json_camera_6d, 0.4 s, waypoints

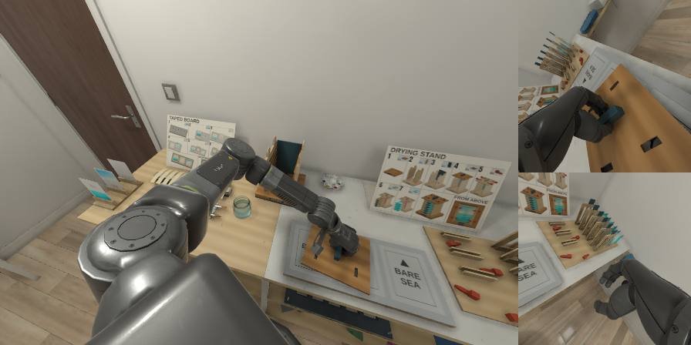R 521 311 265, 0 74 67, 98 -12 13, 34, tips 14 22 125, 23 71 125, 6 71 126, -10 40 66, -21 39 60. L 292 280 631, 9 61 79, -89 -30 34, 13, tips 15 -32 124, 23 -61 125, 6 -60 126, -9 -40 59, -21 -39 54. Base. Head 46 42. Camera 675, 0 -75 -67
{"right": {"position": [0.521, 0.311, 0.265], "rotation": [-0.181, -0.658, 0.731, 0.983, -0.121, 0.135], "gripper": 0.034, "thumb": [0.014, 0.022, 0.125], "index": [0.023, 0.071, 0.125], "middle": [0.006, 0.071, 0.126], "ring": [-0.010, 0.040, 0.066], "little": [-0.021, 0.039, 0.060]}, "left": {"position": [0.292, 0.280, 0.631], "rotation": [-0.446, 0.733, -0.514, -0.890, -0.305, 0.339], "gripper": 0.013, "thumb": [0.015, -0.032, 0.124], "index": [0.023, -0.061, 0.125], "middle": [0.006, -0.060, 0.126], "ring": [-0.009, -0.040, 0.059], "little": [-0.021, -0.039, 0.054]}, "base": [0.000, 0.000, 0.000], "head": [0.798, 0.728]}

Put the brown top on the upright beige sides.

{"right": {"position": [0.521, 0.311, 0.266], "rotation": [-0.181, -0.657, 0.731, 0.983, -0.121, 0.134], "gripper": 0.034, "thumb": [0.015, 0.022, 0.125], "index": [0.023, 0.071, 0.125], "middle": [0.006, 0.072, 0.126], "ring": [-0.010, 0.040, 0.065], "little": [-0.021, 0.039, 0.060]}, "left": {"position": [0.282, 0.220, 0.594], "rotation": [-0.428, 0.748, -0.507, -0.901, -0.307, 0.307], "gripper": 0.001, "thumb": [0.017, -0.051, 0.118], "index": [0.023, -0.052, 0.122], "middle": [0.006, -0.050, 0.122], "ring": [-0.010, -0.040, 0.057], "little": [-0.021, -0.040, 0.051]}, "base": [0.000, 0.000, 0.000], "head": [0.795, 0.728]}
